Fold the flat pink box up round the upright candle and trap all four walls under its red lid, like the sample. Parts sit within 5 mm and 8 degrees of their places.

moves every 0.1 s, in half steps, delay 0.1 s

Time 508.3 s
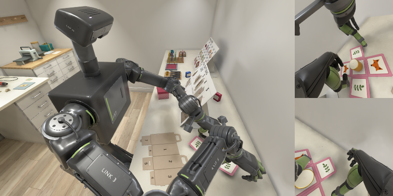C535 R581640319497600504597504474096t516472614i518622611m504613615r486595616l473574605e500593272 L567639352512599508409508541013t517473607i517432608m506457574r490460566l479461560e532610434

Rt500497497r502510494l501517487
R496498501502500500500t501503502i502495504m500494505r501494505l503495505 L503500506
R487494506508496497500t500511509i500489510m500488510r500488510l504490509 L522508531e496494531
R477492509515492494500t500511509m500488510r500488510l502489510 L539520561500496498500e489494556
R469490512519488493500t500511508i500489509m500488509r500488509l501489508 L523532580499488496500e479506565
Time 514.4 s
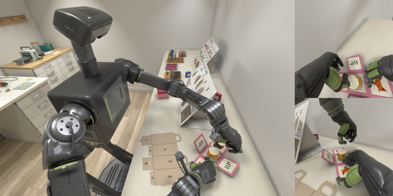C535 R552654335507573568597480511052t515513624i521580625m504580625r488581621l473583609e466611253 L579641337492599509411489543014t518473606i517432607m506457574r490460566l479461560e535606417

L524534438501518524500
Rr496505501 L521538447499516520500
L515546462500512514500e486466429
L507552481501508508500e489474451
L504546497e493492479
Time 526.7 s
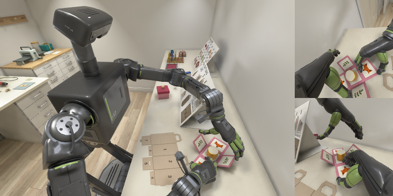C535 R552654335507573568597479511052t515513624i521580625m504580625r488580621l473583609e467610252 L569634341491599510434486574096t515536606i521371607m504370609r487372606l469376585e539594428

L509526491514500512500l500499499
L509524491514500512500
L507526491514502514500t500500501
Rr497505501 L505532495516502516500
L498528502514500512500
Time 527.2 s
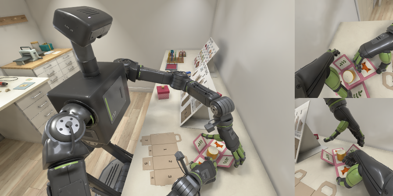C535 R552654335507573568597479511052t515513624i521580625m504580625r487580621l473583609e467610252 L571641339479595523438469572096t515536607i521370607m504370608r488369605l469375583e539594418

L491512509507500505500e501496496
L486500518500500498500
L485496520493500493500
Rr497506501 L485498520491500491500
L486496518489500491500
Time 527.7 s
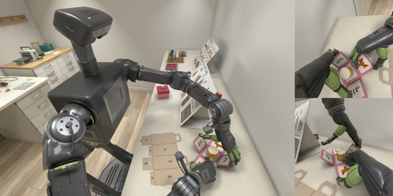C535 R552654335507573568597479511052t515513624i521580625m504580625r487581621l473583609e467610252 L568644342478594525438467571096t515536607i521370607m504370608r488369605l469375583e539594419

L486496518489498491500
Rr497501500 L486496518491498491500
Rt499500501r498499500 L484496518491500491500
Rr498498500 L484496516489500491500
Rr498496501 L488504514484500488500
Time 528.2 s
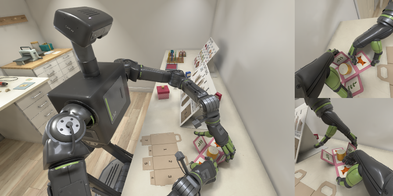C535 R552654335507573568597480512052t516514624i521580625m504580625r487586622l473583609e467610252 L565643346486598516435479573096t515536607i521370607m504370608r488369605l469375583e538597430

Rr498495501 L493516511479500481500
Rr499494500 L497522506474500475500
Rt498499500r499494500 L499524504475500477500
Rr499493500 L498518502481500482500
Rr499492500 L498510502488500489500i500501501
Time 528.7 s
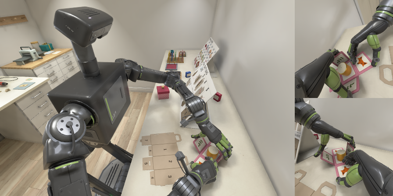C535 R552654335507573568597480512052t516513625i521580625m504580625r487585622l473583609e467610252 L564648347504600495434506575096t515536607i521370607m504370608r488369605l469375583e533605443

Rt498500499r499492499 L500502498t500497502i500502501m500501500r500506505l502505506
Rr500491499 L503500495t500494504i500503502m500502501
Rr500491499 L505496493502500502500
Rr500491500 L507492493505500503500
Rt498500500r500491500 L507488491505500503500
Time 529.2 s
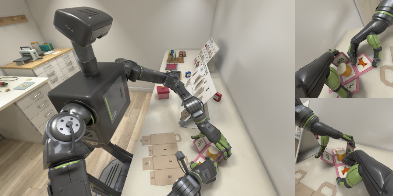C535 R552654335507573568597480511053t515513624i521580625m504580625r487583621l473583609e467610252 L565648346506600493435509575096t515536607i521373609m504372609r488375609l471380589e532606444

L505486491505500505500
Rr499491499 L505486493505500505500t500496503i500501501r500501501
L505488493505500503500m500501501l500501501
R491490495t498487500i500512500m500512500r499504501l500507500 L505490493t500497502i500502501
R490456485t498476499i500523499m500524500r499517502l500516496 L505490493502500502500t500497502i500502501m500502501r500501501
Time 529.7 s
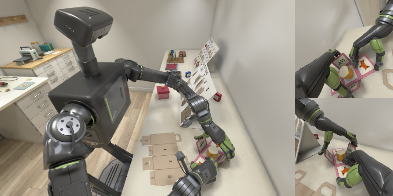C535 R552653335507573568597480512053t515513624i521581625m504580625r488580621l473583609e467610252 L566645344502600498434503575096t515530611i521374610m504372610r488376610l471380590e534603440

R491416479t500467494i500533493m500531496r499536495l499529486 L503492495503500504500t500496503i500503502r500501501
R487394478t502470490i500534485m500537485r500543484l498532478 L502492498502500502500t500496503m500502501
R483388476t499474484i500527482m500525485r501531484 L500494498t500496503i500502502r500501501l500501501
R480388474t500483487i500516487 L498494500500500500500t500495503i500503502m500502502r500502501
R483394476m500508494r501507494e483444476 Lt500495503i500503502m500502502l501501501e504490497
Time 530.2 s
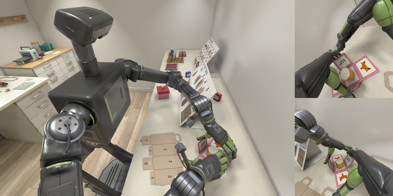C535 R549631328506573568598481511096t514473614i521625611m504625612r487626609l471620589e463600246 L567644343500600499434501575096t515525615i521377612m504375611r488377611l471381591e536602437

R483404480t501492493l499504495 L500496502t500494503i500504502m500503502r500502501l501501501
R488432487i500501500 L500496502500500500500t500494503i500504502m500503502r500502502l501502502
R493470495 Lt500493503i500504502m500504502r500502502l500502502
R498492500 Lt500492503i500504502m500504502r500502502l500502502
Lt500492503i500505503m500504502r500503502l500502502
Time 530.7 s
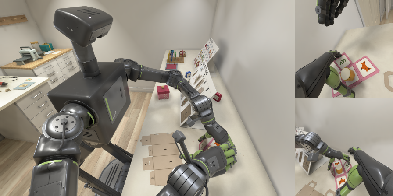C535 R546613324506573568598481512096t515463606i521630607m504631609r488631605l470624585e459590242 L567643343500600500434500575096t515516619i521383615m504379614r488380614l472384593e536600437

Lt500497501i500502502m500502502l500502502
Lt500494501i500504502m500503502r499503502l500502502
Lt500493502i500504503m500503503r499503502l500503502
Lt500493502i500505502m500504502l500503502
Lt500494501i500504502m500504502r500503502l500503502
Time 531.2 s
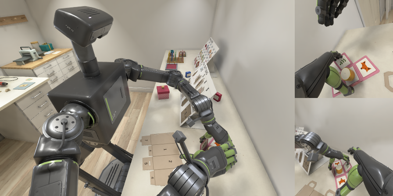C535 R546614324506573568598481512096t515463606i521630607m504631609r488631605l470624585e459590242 L567643343500600500434500575096t515507622i521389619m504384618r487384616l472388596e536600437

Lt500495501i500504502m500504502r500503502l500502502
Lt500495501i500504502m500503502r500503502l500502502
Lt500496501m500503502r500503502l500503502
Lt500496501i500504502m500503502r500503502l500503502
Lt500496501m500503502r500503501l500503502
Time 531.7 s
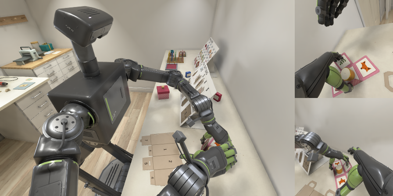C535 R546614324506573568598481512096t515463606i521630607m504631609r488631605l470624585e459590242 L567643343500600500434500575092t515500624i521395622m504389620r487388619l472392599e536601437

Lt500496501i500503502m500503502r500503501
Lt500490503i500508504m500508504r500508501l500506504
Li500508504
Lt501485501i500515503m500514503r500513501l501510506
Lt501488499m500511501r500510501l501508504
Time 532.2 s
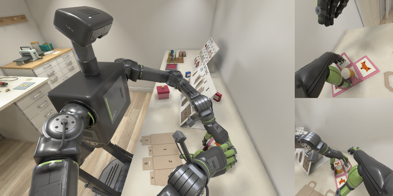C535 R546614324506573568598481512096t515463606i521630607m504631609r488631605l470624585e459590242 L567643343500600500434500575075t515491627i521403627m504398625r487397621l472398604e536600437

Li500508500
Lt500495499i500504500m500504500r500501500l500501501
Lt499513498i501500498m500506499r500507500l500506502
Lt499521498i501492498m500498499r500499500l500499500
Lt499519499
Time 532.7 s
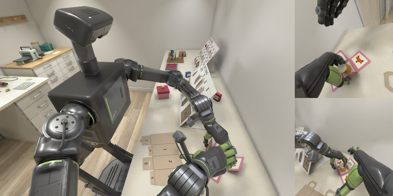C535 R546614324506573568598481512096t515463606i521630607m504631609r488631605l470624585e459590242 L567643343500600500434500575058t515486625i521414626m504410625r487409622l473409608e536601437

Lm500495500
hold
hold
hold
Lt500498500i499502500m500501500r500504500l500502501
L498500502t500491501i499506501m500503501
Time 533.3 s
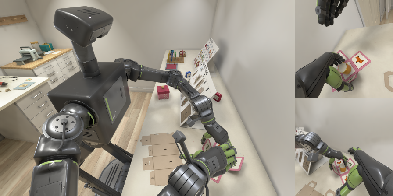C535 R546614324506573568598481512096t515463606i521630607m504631609r488631605l470624585e459590242 L567643343500600500434500575080t515501625i521406625m504406625r487405622l473405607e536601437

Lt500499500i500502500m500501500
Lt500491500i500506500m500503500
Lt501485500i500508500m500505500
Lt501479499i500511500m500507500
Lt501486499i500509500m500507500r500504500l500504501
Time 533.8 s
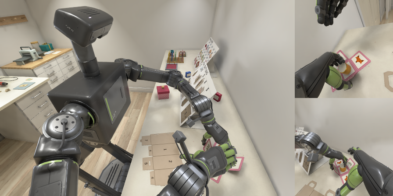C535 R546614324506573568598481512096t515463606i521630607m504631609r488631605l470624585e459590242 L567643343500600500434500575065t515491625i521413625m504409625r487409622l473407608e536601437

L498500502t500509499i500497500m500502500l500503501
Lt499514500l500503501
hold
hold
hold
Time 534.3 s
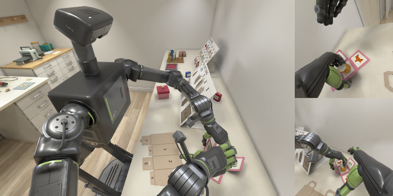C535 R546614324506573568598481512096t515463606i521630607m504631609r488631605l470624585e459590242 L567644343500600500434500575062t515491625i521415626m504414625r487413622l473411609e536601437

Lt500488500i500511500m500512500r500511500l500511500
Lt500488500
L500498500t500495500i500506500m500506500r500507500l500506499
Lt500494499i500502499m500501499r500505500l500503499
Lt501487498i500506499m500503499
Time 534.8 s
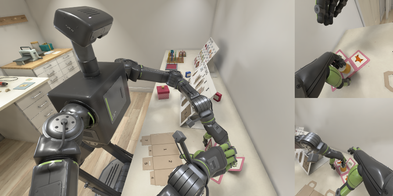C535 R546614324506573568598481512096t515463606i521630607m504631609r488631605l470624585e459590242 L567644343500600500434500575044t515483625i521424626m504424626r487422622l473422609e536601437

L498498502t502478496i500511498m500506499l500502500
Lt502480495i500511498m500507499
Lt499508502i500497501m500499501
Lt498506503i500502502m500509501r500512500l500512500
Li500500501m500509501
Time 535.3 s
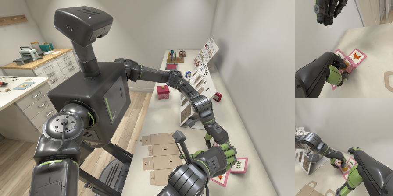C535 R546614324506573568598481512096t515463606i521630607m504631609r488631605l470624585e459590242 L567644343500600500434500575018t516465621i521433624m504429624r487425622l473423609e536601437

Lt500498501i500505500m500505500r500506499l500510500
Lt500496500i500506500m500504500r500504499
Lt501495499i500503500m500501500
L498498502t501488496i500507498m500505498
Lt502480494i500510497m500506498
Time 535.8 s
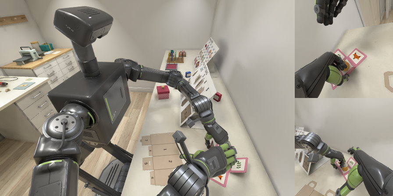C535 R546614324506573568598481512096t515463606i521630607m504631609r488631605l470624585e459590242 L567644343500600500434500575018t515470624i521437626m504437626r487437621l472435609e536601437

Lt501482494i500510497m500506498
Lt501488496
Lt500499500i500503499m500501500r500507500l500507500
Lt500504501i500501500l500508500
Lt500505502i500500501m500500501
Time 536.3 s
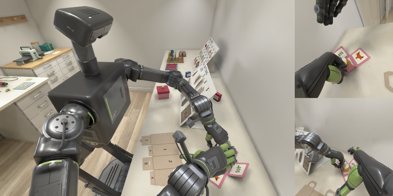C535 R546614324506573568598481512096t515463606i521630607m504631609r488631605l470624585e459590242 L567644343500600499434500575000t516456621i521443624m504443624r487439621l472436609e536601437

Lt500505502i500499501r500503500
Lt500504502i500497501m500496501r500499500l500499500
Lt499507502i500496501m500495501r500493500l500493500
R499498504
hold
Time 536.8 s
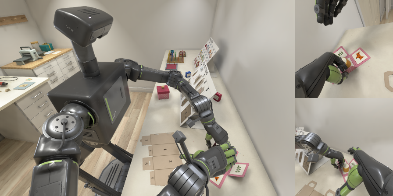C535 R546614324506573568598481512096t515463606i521630607m504631609r488631605l470624585e459590242 L567644343500600500434500575009t516464624i521440625m504440625r487443621l472441609e536601437

Li500499500l500498500
hold
hold
R504508497t500508507i500488510m500487510r500488510l502489511 Lt500504500i500496500m500497500r500496500l500496500
R509522493500498500500t500512510 L500500500t500505500i500495500m500495500r500495500l500494500
